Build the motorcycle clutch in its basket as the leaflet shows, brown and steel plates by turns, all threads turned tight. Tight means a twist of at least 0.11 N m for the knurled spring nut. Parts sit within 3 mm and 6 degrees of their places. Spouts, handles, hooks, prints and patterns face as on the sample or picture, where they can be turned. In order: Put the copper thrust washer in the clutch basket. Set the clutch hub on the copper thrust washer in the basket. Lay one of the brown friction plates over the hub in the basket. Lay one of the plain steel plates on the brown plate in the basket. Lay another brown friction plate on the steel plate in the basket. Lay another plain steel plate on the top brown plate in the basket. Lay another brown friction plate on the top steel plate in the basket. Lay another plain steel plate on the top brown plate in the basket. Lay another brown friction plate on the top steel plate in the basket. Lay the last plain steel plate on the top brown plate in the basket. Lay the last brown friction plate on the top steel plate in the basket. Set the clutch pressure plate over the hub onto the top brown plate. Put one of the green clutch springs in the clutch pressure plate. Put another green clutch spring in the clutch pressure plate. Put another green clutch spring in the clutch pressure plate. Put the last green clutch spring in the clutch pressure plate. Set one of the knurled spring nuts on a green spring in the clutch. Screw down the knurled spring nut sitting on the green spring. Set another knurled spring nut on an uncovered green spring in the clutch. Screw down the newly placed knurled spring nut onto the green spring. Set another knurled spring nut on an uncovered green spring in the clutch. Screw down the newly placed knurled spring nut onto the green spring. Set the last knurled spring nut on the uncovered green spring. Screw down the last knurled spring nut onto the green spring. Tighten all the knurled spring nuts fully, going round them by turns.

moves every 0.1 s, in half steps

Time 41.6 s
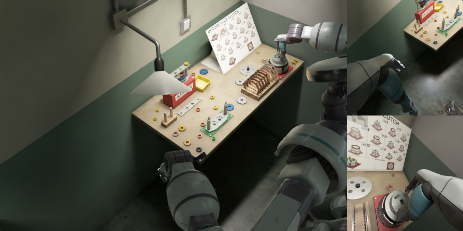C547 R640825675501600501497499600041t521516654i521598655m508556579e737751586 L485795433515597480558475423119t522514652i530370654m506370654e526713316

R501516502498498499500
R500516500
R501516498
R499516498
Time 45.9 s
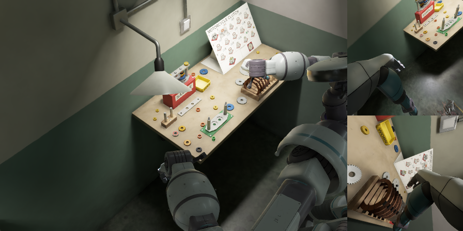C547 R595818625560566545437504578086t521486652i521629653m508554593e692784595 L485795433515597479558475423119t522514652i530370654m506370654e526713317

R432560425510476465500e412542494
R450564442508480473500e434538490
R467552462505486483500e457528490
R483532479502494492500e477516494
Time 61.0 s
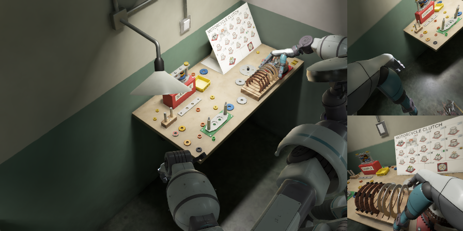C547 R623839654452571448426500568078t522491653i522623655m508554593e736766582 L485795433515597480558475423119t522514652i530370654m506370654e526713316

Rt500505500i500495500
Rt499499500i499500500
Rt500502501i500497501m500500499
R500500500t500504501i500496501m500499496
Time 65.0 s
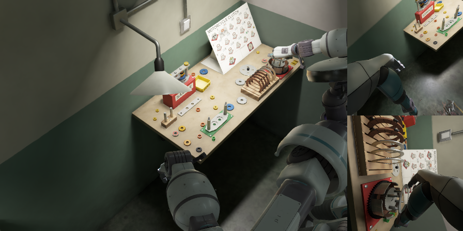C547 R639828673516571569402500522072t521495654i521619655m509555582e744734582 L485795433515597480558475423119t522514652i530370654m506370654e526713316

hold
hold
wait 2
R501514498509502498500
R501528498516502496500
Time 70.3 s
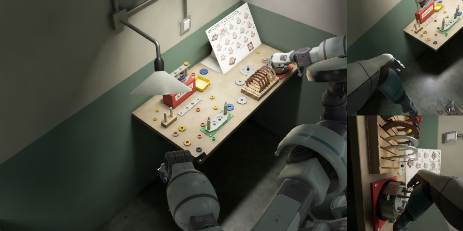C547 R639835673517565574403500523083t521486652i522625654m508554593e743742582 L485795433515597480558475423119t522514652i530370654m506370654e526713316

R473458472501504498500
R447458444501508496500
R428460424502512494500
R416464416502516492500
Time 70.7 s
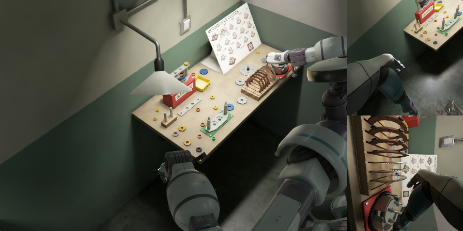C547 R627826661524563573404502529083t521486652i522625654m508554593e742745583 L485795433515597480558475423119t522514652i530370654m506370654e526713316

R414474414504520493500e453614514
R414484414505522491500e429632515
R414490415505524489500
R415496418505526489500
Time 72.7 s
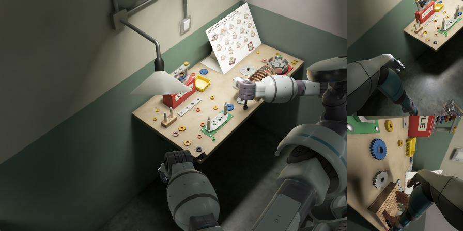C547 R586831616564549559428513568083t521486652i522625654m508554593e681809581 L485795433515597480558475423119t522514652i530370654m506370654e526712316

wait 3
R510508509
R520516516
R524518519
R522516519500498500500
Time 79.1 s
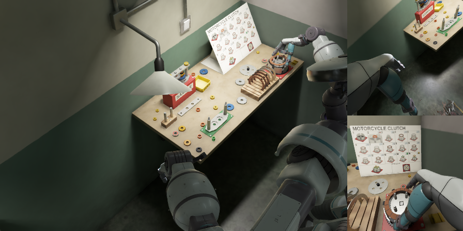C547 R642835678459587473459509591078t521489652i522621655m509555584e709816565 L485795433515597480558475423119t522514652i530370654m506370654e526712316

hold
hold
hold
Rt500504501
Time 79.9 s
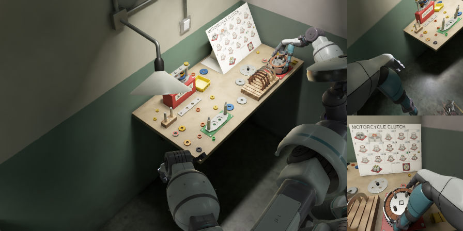C547 R642836678459587473459509591080t521487652i521622655m509555584e709817565 L485795433515597480558475423119t522514652i530370654m506370654e526712316

Rt500499500i500502499
Rt500496499i500507498
Ri500511497m500500504
Rt500499500i500511497m500500506
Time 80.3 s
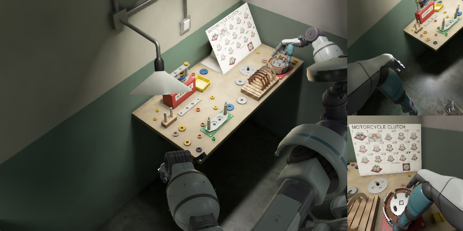C547 R642836678459587473459509591085t521484651i522624655m509555585e709817565 L485795433515597480558475423119t522514652i530370654m506370654e526712316

Rt500501500i500506498m500500507
Rt500502501i500501500m500500505
hold
hold
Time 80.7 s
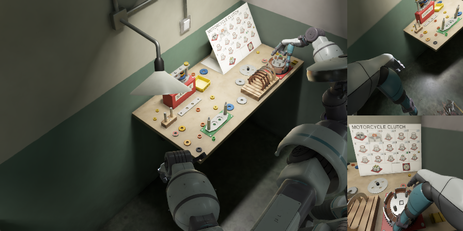C547 R642836678459587473459509591086t521485651i522629653m509555592e709817565 L485795433515597480558475423119t522514652i530370654m506370654e526712316

Rm500500501
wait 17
R500486500
R499470498499498502500
R486458482498488508500
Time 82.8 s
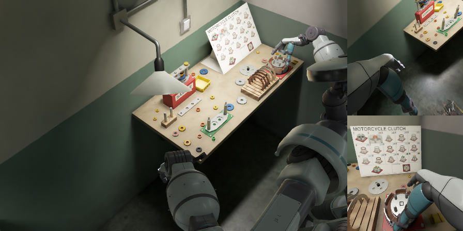C547 R642833677458587473458509590086t521486652i522630653m509554593e710816566 L485795433515597480558475423119t522514652i530370654m506370654e526712316

R469456462496478515500
R452470441492470521500
R441490427491464524500
R441508429491466524500
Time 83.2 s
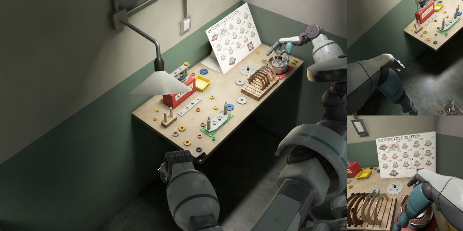C547 R632827665454579460440505580086t521486652i522630653m509554593e707818565 L485795433515597480558475423119t522514652i530370654m506370654e526712316

R448516440492470521500
R462522456494478515500
R477524473495486509500
R491516487496494505500
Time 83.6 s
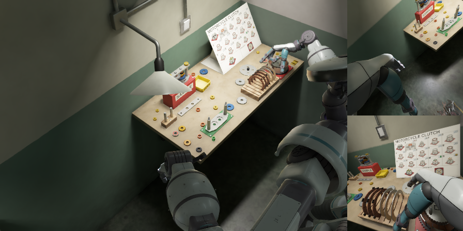C547 R624831655453572449427501568086t521486652i522630653m509554593e702822563 L485795433515597480558475423119t522514652i530370654m506370654e526712316

hold
hold
hold
hold
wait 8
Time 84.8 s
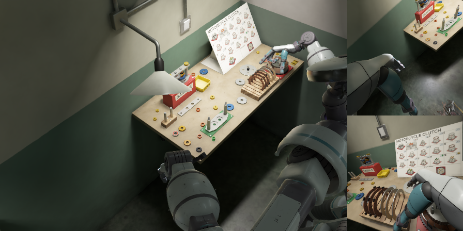C547 R624831654453571448427501568086t521486652i522630653m509554593e702822563 L485795433515597480558475423119t522514652i530370654m506370654e526712316

R491510493500498500500
R483520487
R482526483
R486522484499500502500
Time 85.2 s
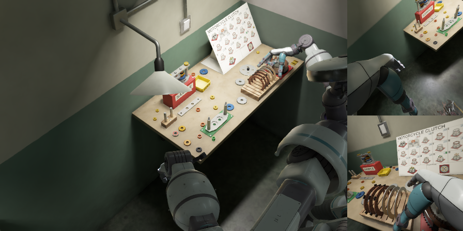C547 R621836651453571448426501567086t521486652i522630653m509554593e701824561 L485795433515597480558475423119t522514652i530370654m506370654e526712316

R487520486
R489516489
R492510492
hold
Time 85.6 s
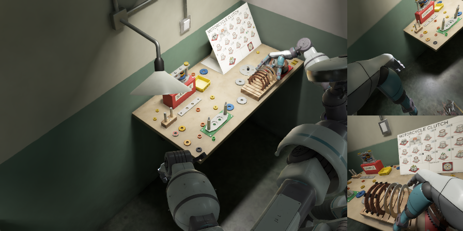C547 R619838649453571448426500567086t521486652i522630653m509554593e700826558 L485795433515597480558475423119t522514652i530370654m506370654e526712316

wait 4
Rt500503501i500493502
Rt500506502i500489502
Rt500506501
Rt500505501i500494500
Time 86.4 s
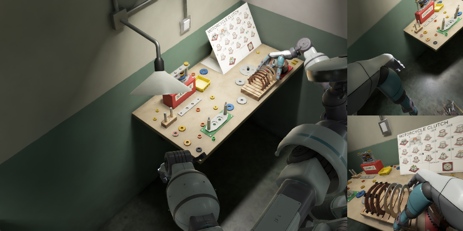C547 R619838649453571448426500567076t521491653i522619655m509554593e700826558 L485795433515597480558475423119t522514652i530370654m506370654e526712316

Rt500504500i500496500
Rt500502501i500498501
Rt500504501i500495501m500500496
hold
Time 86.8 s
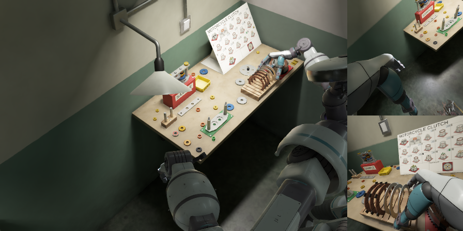C547 R619838649453571448426500567074t521492654i522618655m509555592e700826558 L485795433515597480558475423119t522514652i530370654m506370654e526712316

Rt500505501m500500496
Rt500505501m500500496
Rm500500496
Rm500500496
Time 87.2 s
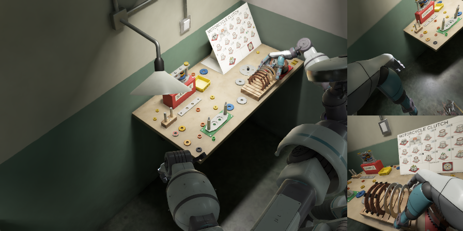C547 R619838649453571448426500567073t521493653i522617655m509555586e700826558 L485795433515597480558475423119t522514652i530370654m506370654e526712316

R500486500m500500496e495500503
R500468500
R500452500
R500446500501500498500
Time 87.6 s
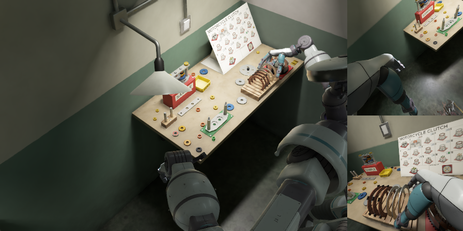C547 R619833649453571448426500567073t521493653i521617655m509555583e700825559 L485795433515597480558475423119t522514652i530370654m506370654e526712316

R500448500512496493500
R497460497525492486500
R495472495536488481500
R496484493541488478500
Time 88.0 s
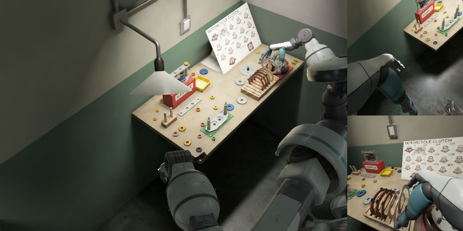C547 R619824649462583459422496563073t521493653i521617655m509555582e704822562 L485795433515597480558475423119t522514652i530370654m506370654e526712316

R496490493544488477500
R496492493544486477500
R499494498544486477500e524492496
R504496501544486477500
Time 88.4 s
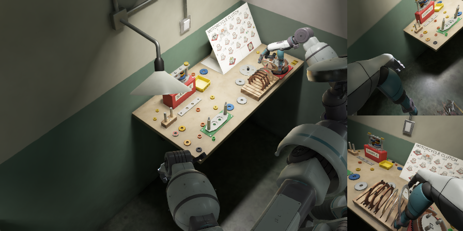C547 R619823649481597486416491553073t521493653i521617655m509555582e710819562 L485795433515597480558475423119t522514652i530370654m506370654e526712316

R507496506543486479500
R513496514543486479500
R520498524544488477500
R530500533546488478500
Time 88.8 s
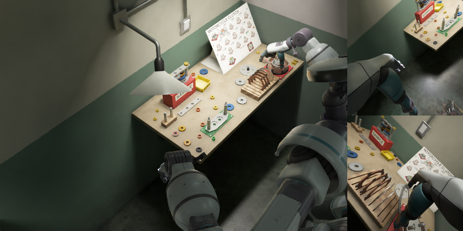C547 R622823654498598518409491541073t521493654i521617655m509555582e717816561 L485795433515597480558475423119t522514652i530370654m506370654e526712316

R539502544546486478500
R546506552544486477500
R546510557544488477500
R545516554544488477500e531496480
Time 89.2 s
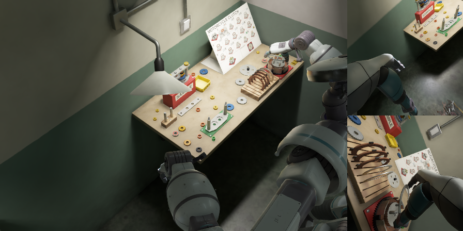C547 R632823666511586549404495529073t521493654i521617655m509555582e726812559 L485795433515597480558475423119t522514652i530370654m506370654e526712316

R536524541539488480500
R525528528532492484500
R513520514519496491500
R505508504
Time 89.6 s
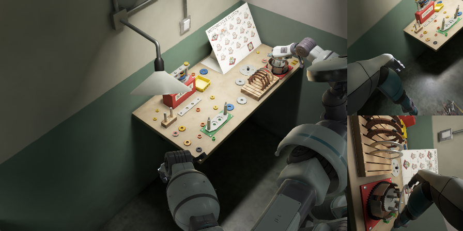C547 R638828674516571568402501522073t521493654i522617655m509555582e730813555 L485795433515597480558475423119t522514652i530370654m506370654e526713316

R500502500
hold
hold
hold
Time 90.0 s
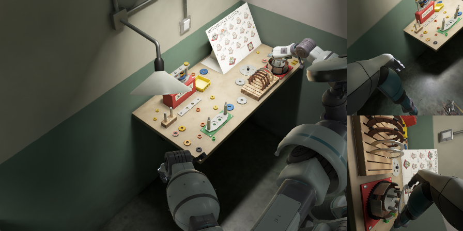C547 R638828674516571569402501522073t521493654i522617655m509555582e730813554 L485795433515597480558475423119t522514652i530370654m506370654e526712316

hold
hold
hold
R501514498511500497500
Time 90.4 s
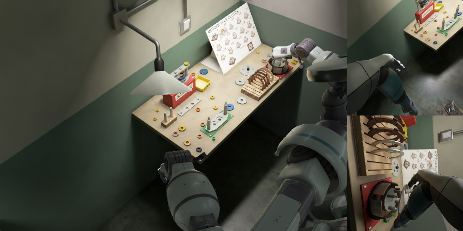C547 R638828674516570569402501522073t521493654i522617655m509555582e730813554 L485795433515597480558475423119t522514652i530370654m506370654e526713316

R503528497521500493500
R504538495516500494500
R501532498
R499532498
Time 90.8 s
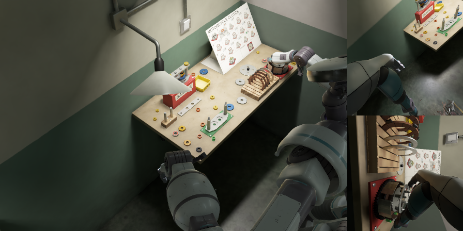C547 R638835673518563575402502522073t521493654i522617655m509555582e730818548 L485795433515597480558475423119t522514652i530370654m506370654e526713316

R500524500
hold
hold
R500502500
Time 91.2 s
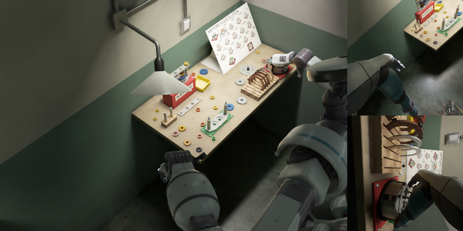C547 R639837673518563575402502522073t521493654i521617655m509555582e729819547 L485795433515597480558475423119t522514652i530370654m506370654e526712316

hold
hold
hold
Rt500502500i500498500
Rt499500500i500499500
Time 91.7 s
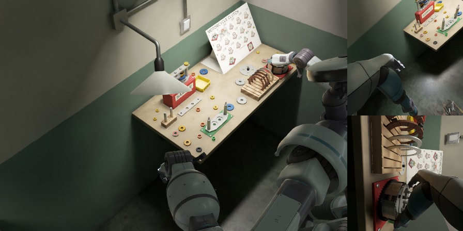C547 R638837673518563575402502522073t521493653i521617655m509555582e729819547 L485795433515597480558475423119t522514652i530370654m506370654e526713316

Rt500499500i500501500
Rt500499500
Rt500499500i500502500
hold
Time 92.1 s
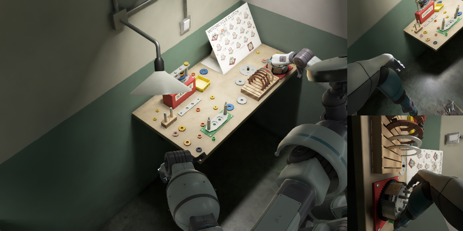C547 R639837673518563575402502522075t521491653i521618655m509555582e729819547 L485795433515597480558475423119t522514652i530370654m506370654e526713316

Rt500496499i500505500m500500501
Rt500496499i501512498m500500505
Ri501513497m500500507
Ri501506498m500500507
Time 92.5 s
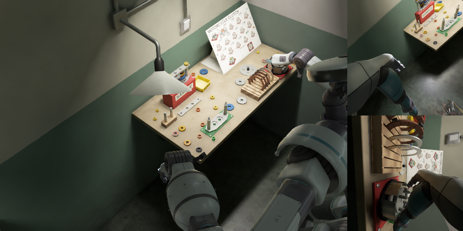C547 R638838673518563575402502522084t521488652i521629653m509554587e729819547 L485795433515597480558475423119t522514652i530370654m506370654e526713316

Rm500500505
Ri500499501m500500503
Rm500500502
hold
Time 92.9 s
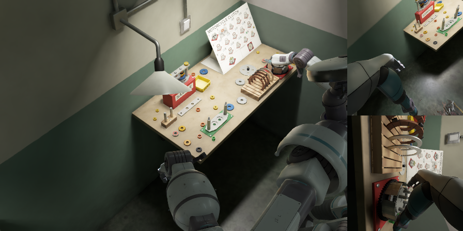C547 R639838673518563575402502522084t521487652i522629653m509554592e729819547 L485795433515597480558475423119t522514652i530370654m506370654e526713316

Rm500500501
hold
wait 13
R500486500
R497470497
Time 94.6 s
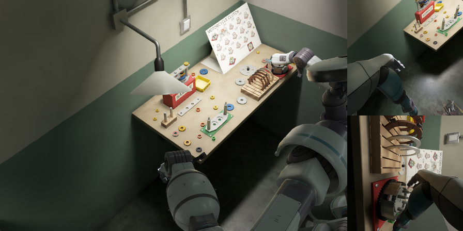C547 R638835673518563575402502522085t521487652i522630652m509554593e729818548 L485795433515597480558475423119t522514652i530370654m506370654e526713316

R478460475501504498500e481512501
R454460450501508496500
R434460432501512496500
R424462423504516495500
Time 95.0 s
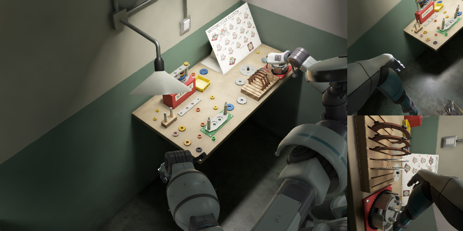C547 R628827662525562575404504528085t521487652i522630652m509554593e723823547 L485795433515597480558475423119t522514652i530370654m506370654e526713316

R419472417504520493500e412554488
R417480417502524492500e396556487
R416488416503526490500e385552487
R416496416505528489500e380548483
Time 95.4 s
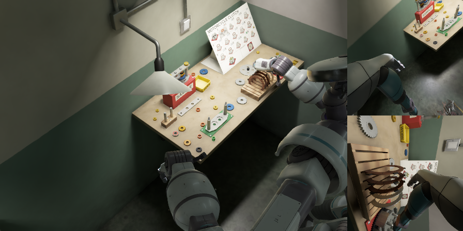C547 R612823644541558571411508545085t521487652i522630652m509554593e702834544 L485795433515597479558475423119t522514652i530370654m506370654e526713317

R414506415505530489500
R416512416505530489500
R422524422505526489500
R432534433505522491500
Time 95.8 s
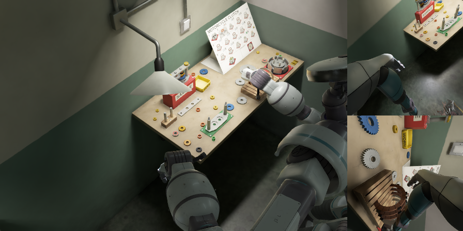C547 R595826626559552563423512562085t521487652i522630652m509554593e678842539 L485795433515597480558475423119t522514652i530370654m506370654e526713317

R451534451502516494500
R469526469501510496500
R487516486
hold
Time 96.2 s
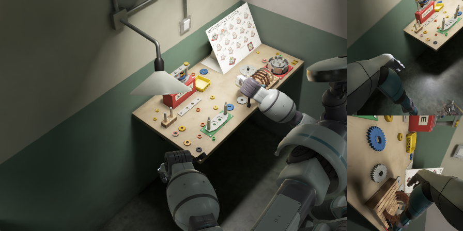C547 R590830620564549559427513567085t521487652i522630652m509554593e668845534 L485795433515597480558475423119t522514652i530370654m506370654e526713316

hold
hold
hold
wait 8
R507508510
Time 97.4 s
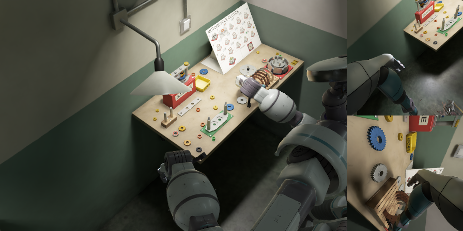C547 R590830621564550559427513567085t521487652i522630652m509554593e669845534 L485795433515597480558475423119t522514652i530370654m506370654e526712316

R515516519
R521518521
R520514518
R518514518
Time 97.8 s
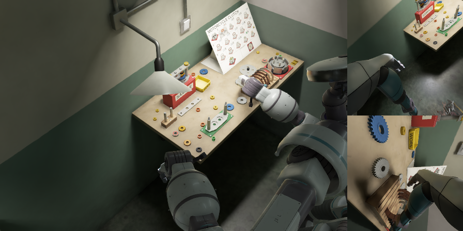C547 R594834625564549559427513567085t521487652i522630652m509554593e673844534 L485795433515597480558475423119t522514652i530370654m506370654e526712316

R517512515
R510508509
hold
hold
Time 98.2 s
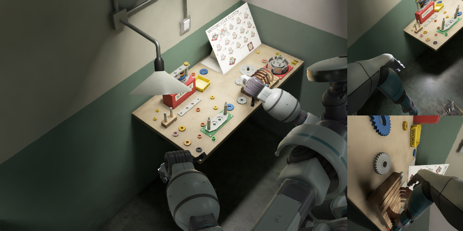C547 R596836627564549559427513567085t521487652i522630652m509554593e675844534 L485795433515597480558475423119t522514652i530370654m506370654e526712316

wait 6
Rt500502501i499489502
Rt500504501i499488502
Ri500489502
Rt500502501i500497501
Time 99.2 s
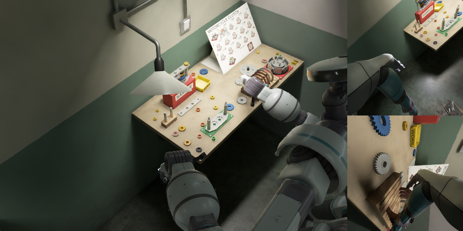C547 R596836627564549559427513567079t521488652i521620654m509554593e675844534 L485795433515597480558475423119t522514652i530370654m506370654e526712316

Rt501506502i501495501m500500498
Ri500495501m500499496
hold
Rm500500496
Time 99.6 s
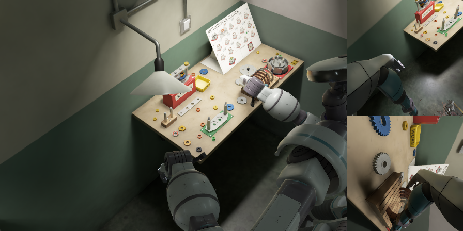C547 R596836627564549559427513567078t521489653i521620654m509554589e675844534 L485795433515597480558475423119t522514652i530370654m506370654e526712316

hold
Rt500505501m500500497
Rm500500497
R500492500
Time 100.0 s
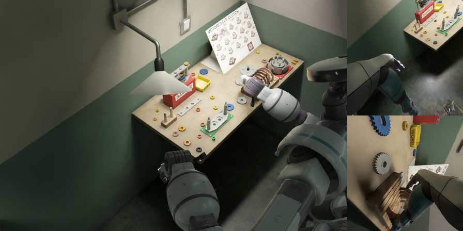C547 R596835627564550559427513567077t521489653i521620654m509554585e675844534 L485795433515597480558475423119t522514652i530370654m506370654e526712316

R500476500
R500460500e493492519
R501448498
R500436500496502505500
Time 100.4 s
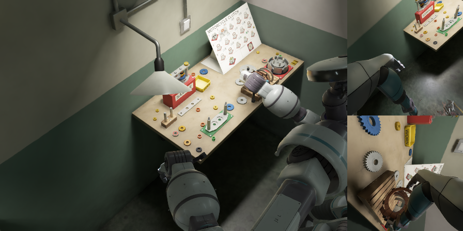C547 R596826627563550559427513567077t522489653i521620654m509554585e673843538 L485795433515597480558475423119t522514652i530370654m506370654e526712316

R501420502489506516500
R506412508482512526500
R514416516476514535500
R527432530473516538500
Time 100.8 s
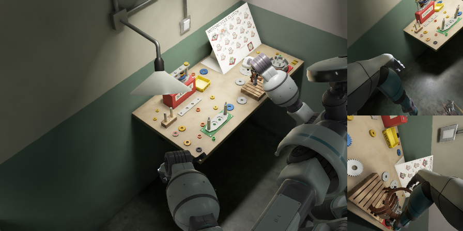C547 R598809629555570546430508571077t522489653i521620654m509554585e660841542 L485795433515597480558475423119t522514652i530370654m506370654e526712316

R541452547470516539500
R552470558470516539500
R562480567472516540500
R567488573472516540500
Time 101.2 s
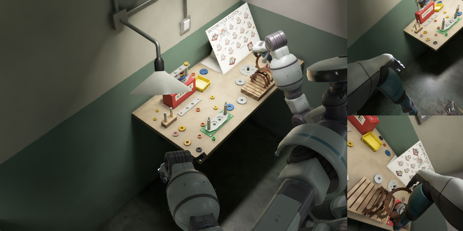C547 R609804641534591522437505578077t522489653i521620654m509554585e649836548 L485795433515597480558475423119t522514652i530370654m506370654e526712316

R568494575472516540500
R570496578474516541500
R572500576475516539500
R574506577473516538500
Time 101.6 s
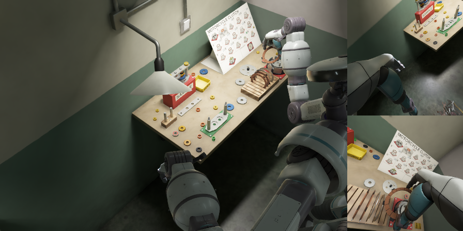C547 R623804656506600499446504584077t521489653i521620654m509554585e644829558 L485795433515597480558475423119t522514652i530370654m506370654e526712316

R572514576472516540500
R569530573474516541500e493460546
R568552569475516539500e502468538
R558572560476514533500e511480528
